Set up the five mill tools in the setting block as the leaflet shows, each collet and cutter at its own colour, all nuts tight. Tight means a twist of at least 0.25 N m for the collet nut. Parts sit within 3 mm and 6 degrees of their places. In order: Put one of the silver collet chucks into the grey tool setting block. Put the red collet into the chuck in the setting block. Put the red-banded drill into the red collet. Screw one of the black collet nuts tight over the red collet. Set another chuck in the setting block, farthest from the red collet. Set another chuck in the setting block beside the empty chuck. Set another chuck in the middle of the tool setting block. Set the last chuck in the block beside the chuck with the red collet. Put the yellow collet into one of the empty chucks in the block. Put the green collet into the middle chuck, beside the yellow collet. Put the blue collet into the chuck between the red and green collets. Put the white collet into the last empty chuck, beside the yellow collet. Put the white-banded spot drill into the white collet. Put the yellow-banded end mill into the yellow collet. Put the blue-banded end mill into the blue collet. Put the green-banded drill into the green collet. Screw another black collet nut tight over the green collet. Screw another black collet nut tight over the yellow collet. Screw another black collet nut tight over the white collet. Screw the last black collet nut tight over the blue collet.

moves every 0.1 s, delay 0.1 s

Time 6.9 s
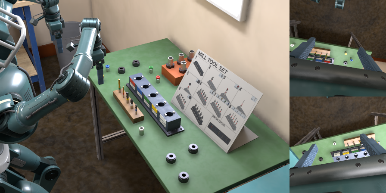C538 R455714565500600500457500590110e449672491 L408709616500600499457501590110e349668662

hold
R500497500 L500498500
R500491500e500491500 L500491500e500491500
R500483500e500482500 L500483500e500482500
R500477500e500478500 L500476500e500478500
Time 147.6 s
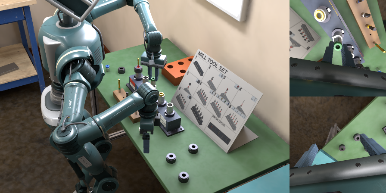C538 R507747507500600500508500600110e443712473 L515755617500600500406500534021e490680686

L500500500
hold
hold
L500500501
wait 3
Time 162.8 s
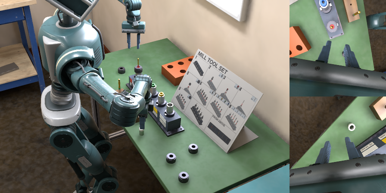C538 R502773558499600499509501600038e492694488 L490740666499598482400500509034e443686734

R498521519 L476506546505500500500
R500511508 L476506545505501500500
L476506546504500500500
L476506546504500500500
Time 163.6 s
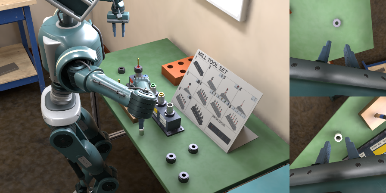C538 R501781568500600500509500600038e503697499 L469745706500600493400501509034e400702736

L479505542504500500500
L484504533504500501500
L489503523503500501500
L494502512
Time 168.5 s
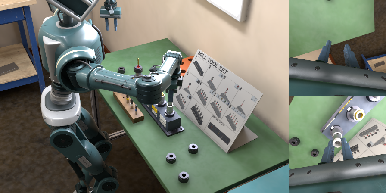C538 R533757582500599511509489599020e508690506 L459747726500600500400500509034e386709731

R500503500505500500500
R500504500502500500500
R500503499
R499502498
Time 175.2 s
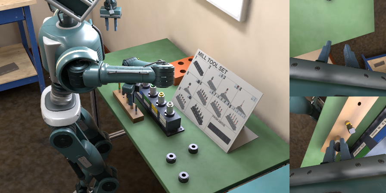C538 R489780605499600500534500594013e521698544 L459747726500600500400500509034e386709731

R510471495
R521467490
R530467485e491476468
R536470481
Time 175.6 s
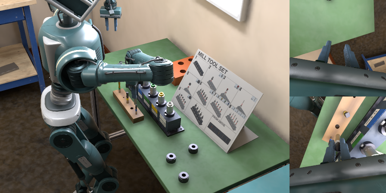C538 R495768602499600500534500594013e520690537 L459747726500600500400500509034e386709731

R539472480
R540474479499500499500
R541475479
R541476479
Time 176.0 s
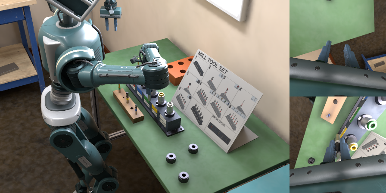C538 R512755593500600500534500594013e515684522 L459747726500600500400500509034e386709731

R541480478
R539484480
R530494485
R519504490
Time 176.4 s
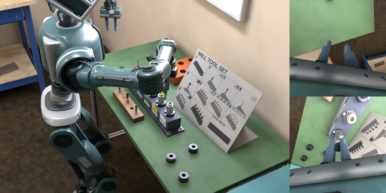C538 R529747584500600500534500594013e510683513 L459747726500600500400500509034e386709731

R509506495
Re499497499
hold
R500499500
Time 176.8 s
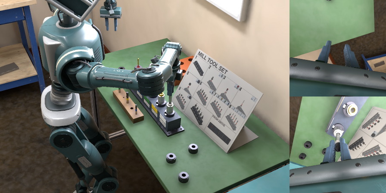C538 R532749582500600500534500594013e510683512 L459747726500600500400500509034e386709731

hold
R500503500
R500506501
R500508501
R500507500
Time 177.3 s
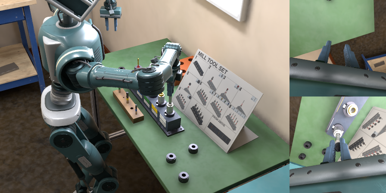C538 R532750582500600500534500594013e510683512 L459747726500600500400500509034e386709731

hold
R500501500
hold
hold
R500505500
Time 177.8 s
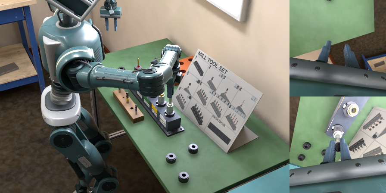C538 R532752582500600500534500594013e510684512 L459747726500600500400500509034e386709731

R500511500
R500514500
R500514500
R500513500
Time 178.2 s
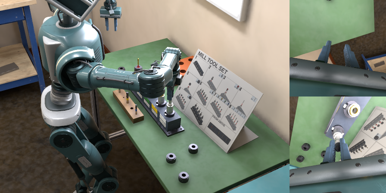C538 R533756582500600499534500594013e511686513 L459747726500600500400500509034e386709731

R500512500
R500507500
hold
hold
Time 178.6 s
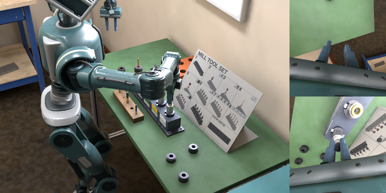C538 R533761582500600499534500594013e511688513 L459747726500600500400500509034e386709731

R500501500
R500501500501500500513
hold
R500500500500500500500
hold
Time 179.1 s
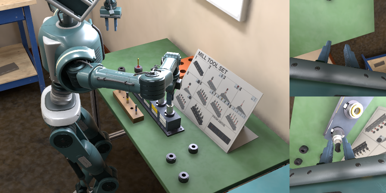C538 R533761582500600500534500594026e511688513 L459747726500600500400500509034e386709731

R500498500
R500493500
R500485500
R500477500
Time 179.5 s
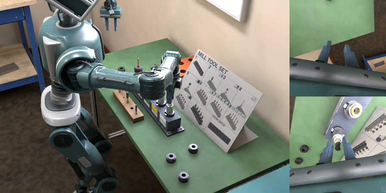C538 R533759582500600500534500594026e511688513 L459747726500600500400500509034e386709731

R498473501500500500504
R487478509e498485502
R475487517
R466498524500500500500
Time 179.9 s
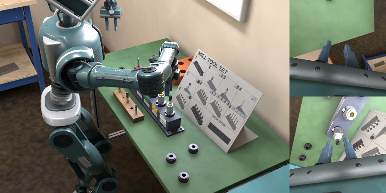C538 R529749585501600500534500594030e510683513 L459747726500600500400500509034e386709731

R462507527
R461511527
R461513526
R461514526
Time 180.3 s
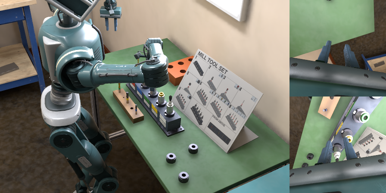C538 R512752596501600500534500594030e514681521 L459747726500600500400500509034e386709731

R462515526e510500537
R462517526
R463518525
R466519524501501501500
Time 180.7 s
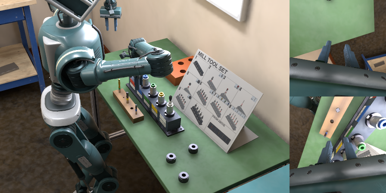C538 R496759607501600500534500594030e518682537 L459747726500600500400500509034e386709731

R470520521
R479520514
R488517508
R495509503
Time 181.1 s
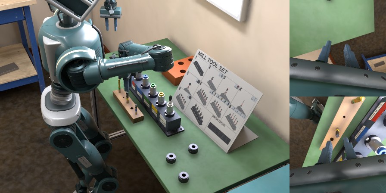C538 R484767615500600500535500594030e520687553 L459747726500600500400500509034e386709731

hold
R500500500
hold
R501501500
R500508500
R499517500
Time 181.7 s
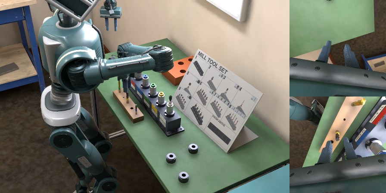C538 R484769616500600501535499594030e521689555 L459747726500600500400500509034e386709731

R499523500
R499524500
R499522500
R500518500e500508505
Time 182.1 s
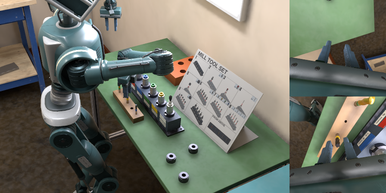C538 R483778616500600501535499594030e521694557 L459747726500600500400500509034e386709731

R501512500
R501506500
hold
hold
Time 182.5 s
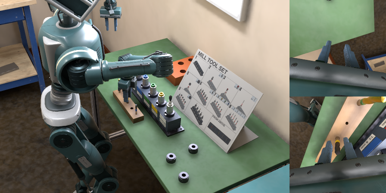C538 R484784616500600501535499594030e521697559 L459747726500600500400500509034e386710731

R499500500500500500470
hold
R500500500
hold
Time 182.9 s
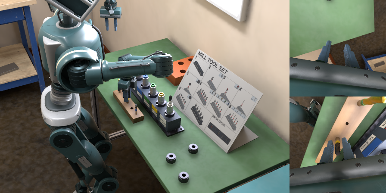C538 R483784616500600501535499594019e521697559 L459747726500600500400500509034e386710731

hold
hold
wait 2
R500495500
R500489500499500500500
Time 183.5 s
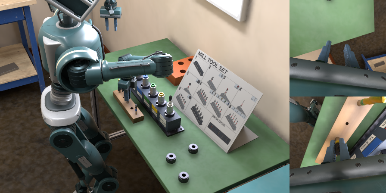C538 R483784616500600501535499594011e521697559 L459747726500600500400500509034e386709731

R500482500
R501477499
R509472496
R519468493
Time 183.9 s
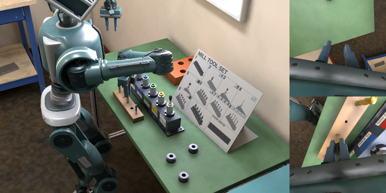C538 R484777616500600500535500594011e521693557 L459747726500600500400500509034e386709731

R527467489500499500500
R533469487
R537471486
R538473485
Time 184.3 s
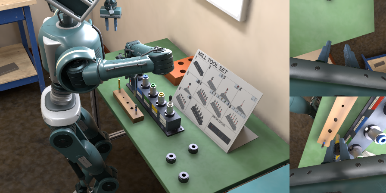C538 R495763611500600500534500594011e520684545 L459747726500600500400500509034e386710731

R539475485
R540477485e493490476
R539480485
R536484486
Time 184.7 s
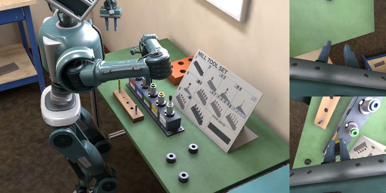C538 R512751605500600500534500594011e517680532 L459747726500600500400500509034e386709731

R528495489
R518504493
R508505497
hold
